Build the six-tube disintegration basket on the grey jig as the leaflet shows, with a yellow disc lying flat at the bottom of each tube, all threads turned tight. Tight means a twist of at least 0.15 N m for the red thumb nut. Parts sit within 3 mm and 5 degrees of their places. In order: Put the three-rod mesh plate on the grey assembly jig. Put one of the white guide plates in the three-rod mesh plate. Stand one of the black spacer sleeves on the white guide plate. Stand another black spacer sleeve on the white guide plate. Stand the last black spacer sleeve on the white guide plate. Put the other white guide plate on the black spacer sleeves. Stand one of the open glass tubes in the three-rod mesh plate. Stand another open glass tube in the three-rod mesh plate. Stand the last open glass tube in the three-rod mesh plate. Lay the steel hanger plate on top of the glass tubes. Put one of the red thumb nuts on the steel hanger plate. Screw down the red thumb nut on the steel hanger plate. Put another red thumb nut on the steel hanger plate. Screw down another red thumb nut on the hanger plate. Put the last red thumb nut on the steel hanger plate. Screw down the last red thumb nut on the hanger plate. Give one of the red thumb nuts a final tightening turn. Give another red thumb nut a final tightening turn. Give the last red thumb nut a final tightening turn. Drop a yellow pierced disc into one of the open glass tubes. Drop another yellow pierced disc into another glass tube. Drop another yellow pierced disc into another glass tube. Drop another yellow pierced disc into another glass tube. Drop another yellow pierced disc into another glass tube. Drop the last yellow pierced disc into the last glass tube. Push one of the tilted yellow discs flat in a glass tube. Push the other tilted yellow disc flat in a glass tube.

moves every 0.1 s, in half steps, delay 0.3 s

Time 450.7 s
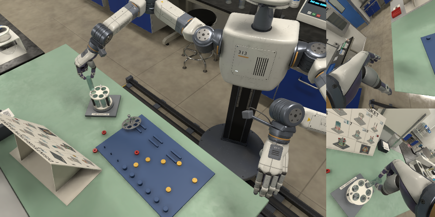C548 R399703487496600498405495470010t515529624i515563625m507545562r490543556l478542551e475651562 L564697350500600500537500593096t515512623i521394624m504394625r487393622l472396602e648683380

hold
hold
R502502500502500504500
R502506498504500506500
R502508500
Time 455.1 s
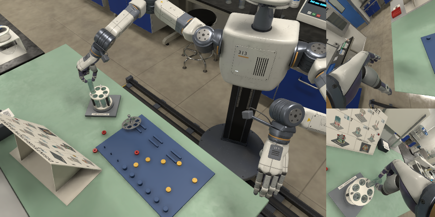C548 R399707487492600500405492470010t515529624i515563625m507545562r490543556l478542551e475651562 L564697350500600500537500593096t515512623i521394624m504394625r487393622l472396602e648683380

hold
R498500498
R498500498500500498500
R498502498
R498506498
R500510500
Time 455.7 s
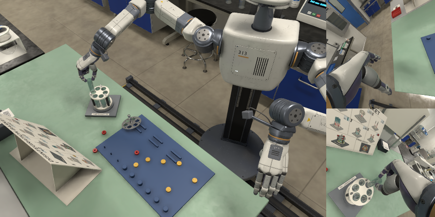C548 R399706487492600500405492470010t515529624i515563625m507545562r490543556l478542551e475651562 L564697350500600500537500593096t515512623i521394624m504394625r487393622l472396602e648683380

R500510500
R500510500
R500500500
R500498500
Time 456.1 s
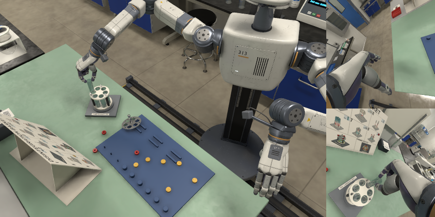C548 R399707487493600500405493470010t515529624i515563625m507545562r490543556l478542551e475651561 L564697350500600500537500593096t515512623i521394624m504394625r487393622l472396602e648683380

hold
hold
hold
hold
